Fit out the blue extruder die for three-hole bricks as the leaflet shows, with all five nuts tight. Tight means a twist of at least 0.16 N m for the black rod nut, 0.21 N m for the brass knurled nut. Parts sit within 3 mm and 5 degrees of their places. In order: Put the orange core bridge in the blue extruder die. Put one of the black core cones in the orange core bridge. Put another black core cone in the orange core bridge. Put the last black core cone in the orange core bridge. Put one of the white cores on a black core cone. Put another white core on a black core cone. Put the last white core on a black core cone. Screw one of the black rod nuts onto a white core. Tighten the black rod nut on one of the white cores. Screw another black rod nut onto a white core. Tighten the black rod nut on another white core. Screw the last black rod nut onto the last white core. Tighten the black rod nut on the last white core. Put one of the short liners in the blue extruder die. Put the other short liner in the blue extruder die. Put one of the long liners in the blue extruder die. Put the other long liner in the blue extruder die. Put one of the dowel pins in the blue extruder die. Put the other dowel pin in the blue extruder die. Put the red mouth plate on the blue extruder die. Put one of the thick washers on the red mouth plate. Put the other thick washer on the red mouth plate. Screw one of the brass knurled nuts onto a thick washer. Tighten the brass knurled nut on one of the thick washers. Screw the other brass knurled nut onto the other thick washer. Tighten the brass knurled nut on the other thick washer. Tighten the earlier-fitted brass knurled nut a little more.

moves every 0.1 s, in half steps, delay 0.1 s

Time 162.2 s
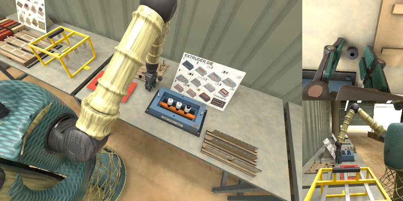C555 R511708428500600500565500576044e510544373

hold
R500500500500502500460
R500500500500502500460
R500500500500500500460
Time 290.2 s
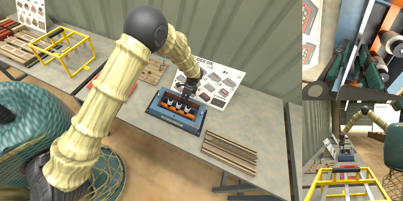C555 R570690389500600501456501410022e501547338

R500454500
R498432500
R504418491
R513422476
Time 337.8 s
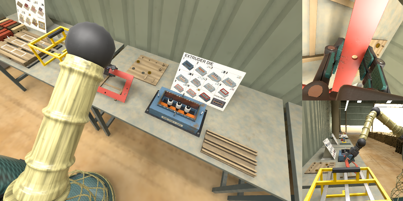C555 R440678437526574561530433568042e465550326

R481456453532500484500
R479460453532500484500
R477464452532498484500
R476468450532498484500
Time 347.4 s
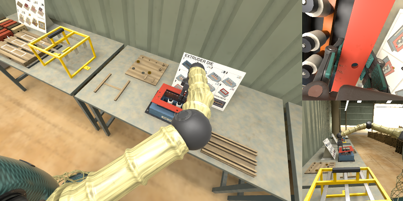C555 R569690394492600496544507590041e536592290

R502512498500500498500
R502508500503500497500
R502502500503500497500
R502496500505500497500e507496487
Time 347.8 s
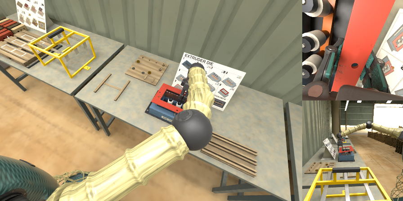C555 R569690395493600497544505590041e536591289

R502492500505500497500e507496485
R502488500505500497500
R502484502505500497500
R502484502505500497500
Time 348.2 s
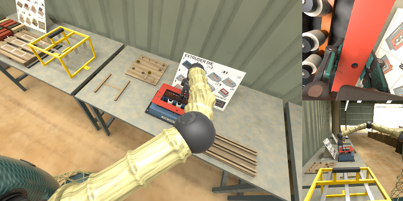C555 R569689395495600500544502590041e537590287

R502486502
R502492502502500500511
hold
hold
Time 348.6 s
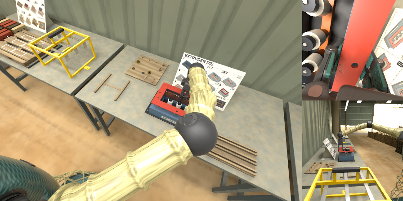C555 R569687395495600502544500590050e537589286

hold
R498500498500500498500
R498492498
R500482498499500496500
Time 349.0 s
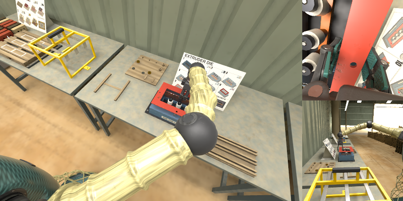C555 R569687395495600502544500590053e537589286

R500478498497500495500
R498476500497500495500
R500482500
R500488500498500498500
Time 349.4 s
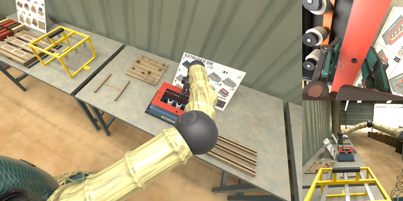C555 R569682395499600501544500590053e536585286

hold
R498498500
hold
hold
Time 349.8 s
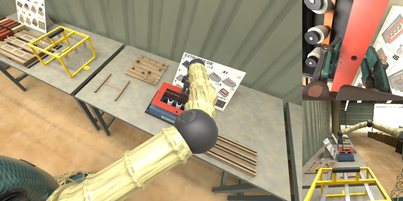C555 R570682395499600500544500590053e536585286

hold
hold
hold
R498500502
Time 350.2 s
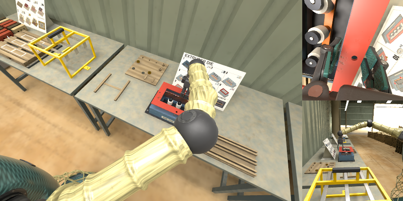C555 R570682395499600500544500590053e536585286

hold
hold
R498498500
hold
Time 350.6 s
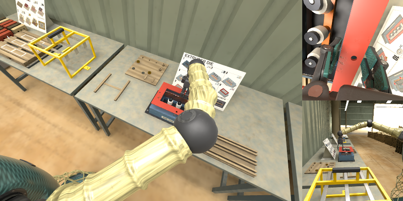C555 R570682395499600500544500590053e536585286

hold
hold
R498498500500500500460
R498498500500500500460
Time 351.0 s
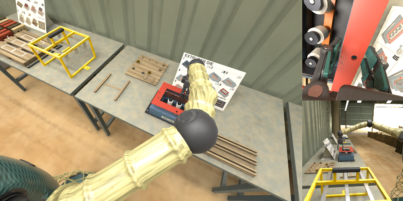C555 R570682395499600500544500590053e536585286

R498498500500500500460
R498498500500500500490
R498498502500500500490
R495498503500500498490
R493494505505500497500
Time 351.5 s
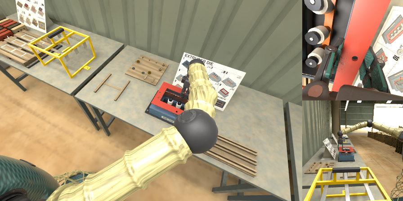C555 R569682395499600500544500590042e536585286

R491488506512500492500
R491482504519500490500
R494474501523500488500
R494472499521500490500
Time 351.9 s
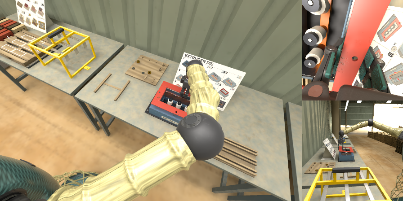C555 R569679395506599512543486589042e537580279

R493468496518500494500e511482455
R494468499513500495500e510486461
R495470497511502496500
R495478497507502497500
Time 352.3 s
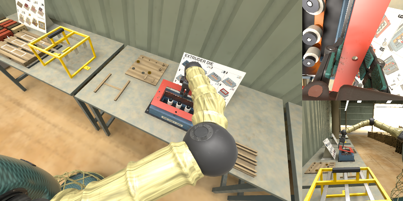C555 R568675395511597522542475587042e539577271

R494480499
hold
hold
hold
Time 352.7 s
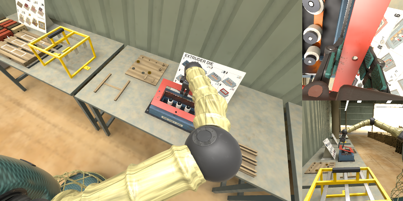C555 R568674395511596524542474587042e539576270

hold
hold
R494486499
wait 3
R495492497
R495492495
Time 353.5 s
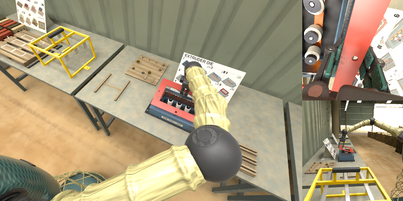C555 R568673394511597524542474587042e539576270

R493492492
R493494492
hold
R497494495498500502500
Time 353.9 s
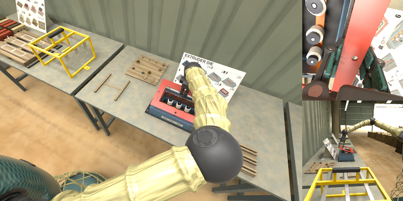C555 R567674393512596524542474587042e539576269

R497494497
R497496497498500502500
R496494499498500502500
R496496499
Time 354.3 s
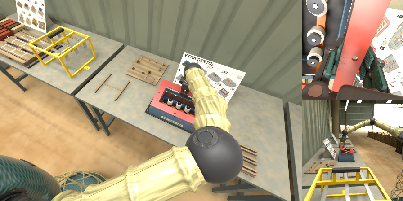C555 R567675393510597523542475587042e540576270

hold
R497490497498500500500
R496488499
hold
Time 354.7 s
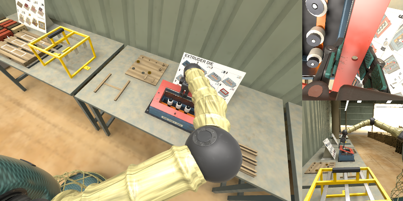C555 R567676393511597523542475587042e539576270

hold
R498492502496500501500
R498496502493500503500
R499500504493500505500
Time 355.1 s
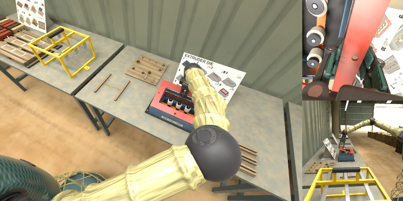C555 R567676393510597521543477587042e539577271

R499504504493500505500
R499506504493500505500
R500506502495500503500
R500504502
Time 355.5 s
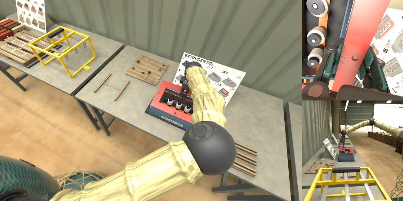C555 R567677394508598517543481588042e539578274

hold
hold
R498504500496500501500
R498506500
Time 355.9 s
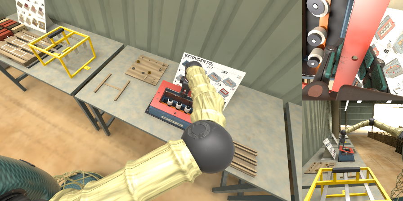C555 R567677394507598516543483589042e538578275

R498506500496500501500
R498508500496500501500
R498508500
R498508500
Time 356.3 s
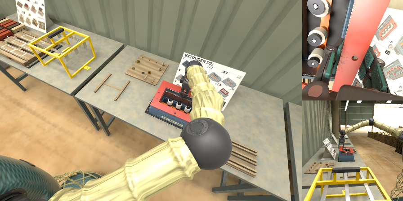C555 R568678394505599512543487589042e538579277

hold
hold
R498508500498500500500
R500508502
R499508504
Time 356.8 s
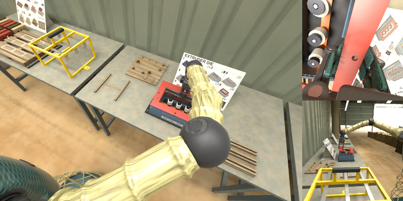C555 R568678394505599511543488589042e538580278

hold
hold
R501506504
R501504506
R503504507
